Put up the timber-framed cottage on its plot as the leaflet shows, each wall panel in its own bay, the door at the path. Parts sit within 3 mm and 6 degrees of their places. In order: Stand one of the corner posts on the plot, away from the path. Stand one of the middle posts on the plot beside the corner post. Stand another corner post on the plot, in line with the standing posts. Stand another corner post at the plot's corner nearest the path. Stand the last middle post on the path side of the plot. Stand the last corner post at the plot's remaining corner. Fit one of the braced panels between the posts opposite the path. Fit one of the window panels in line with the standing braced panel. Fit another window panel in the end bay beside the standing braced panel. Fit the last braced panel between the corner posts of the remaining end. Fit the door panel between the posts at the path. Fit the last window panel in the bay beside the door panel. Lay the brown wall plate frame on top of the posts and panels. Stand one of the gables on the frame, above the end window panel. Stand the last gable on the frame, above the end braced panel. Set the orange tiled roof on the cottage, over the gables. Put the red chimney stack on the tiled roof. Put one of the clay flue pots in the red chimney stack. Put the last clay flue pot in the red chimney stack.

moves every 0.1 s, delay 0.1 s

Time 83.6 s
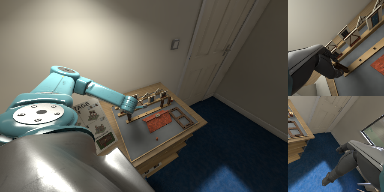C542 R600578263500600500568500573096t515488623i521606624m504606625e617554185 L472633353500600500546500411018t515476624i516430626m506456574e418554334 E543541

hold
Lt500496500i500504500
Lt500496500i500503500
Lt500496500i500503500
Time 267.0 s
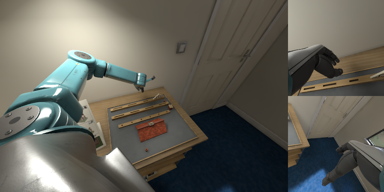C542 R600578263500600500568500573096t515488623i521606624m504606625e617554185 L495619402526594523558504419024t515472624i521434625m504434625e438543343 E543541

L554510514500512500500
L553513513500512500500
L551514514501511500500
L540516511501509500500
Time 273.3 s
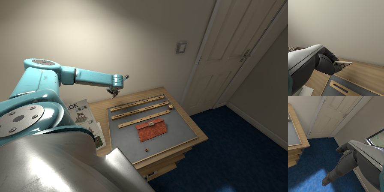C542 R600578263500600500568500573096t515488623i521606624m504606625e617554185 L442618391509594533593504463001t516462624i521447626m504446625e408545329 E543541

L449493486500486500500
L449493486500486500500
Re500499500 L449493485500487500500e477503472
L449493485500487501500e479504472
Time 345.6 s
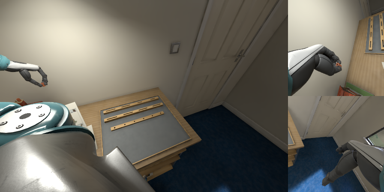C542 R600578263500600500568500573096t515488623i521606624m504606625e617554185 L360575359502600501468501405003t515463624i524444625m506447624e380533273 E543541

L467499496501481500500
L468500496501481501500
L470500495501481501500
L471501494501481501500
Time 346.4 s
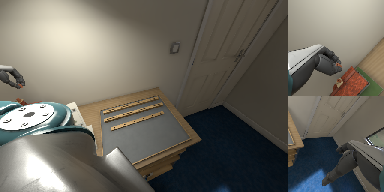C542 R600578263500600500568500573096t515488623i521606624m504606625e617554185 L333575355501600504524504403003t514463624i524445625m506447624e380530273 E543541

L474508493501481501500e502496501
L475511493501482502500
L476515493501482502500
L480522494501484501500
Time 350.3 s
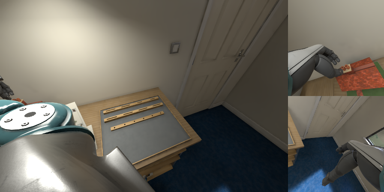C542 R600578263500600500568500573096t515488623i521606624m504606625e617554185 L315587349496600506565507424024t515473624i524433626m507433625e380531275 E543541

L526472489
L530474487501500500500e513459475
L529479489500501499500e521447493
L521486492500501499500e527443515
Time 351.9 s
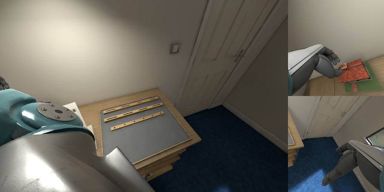C542 R600578263500600500568500573096t515488623i521606624m504606625e617554185 L331572342496600506565507424024t515473624i524433626m507433625e394496273 E543541

hold
hold
hold
hold
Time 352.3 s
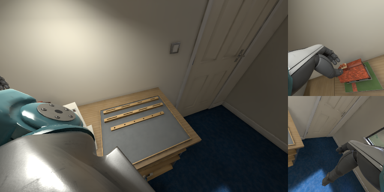C542 R600578263500600500568500573096t515488623i521606624m504606625e617554185 L331572342496600506565507424024t515473624i524433626m507433625e394496273 E543541

done
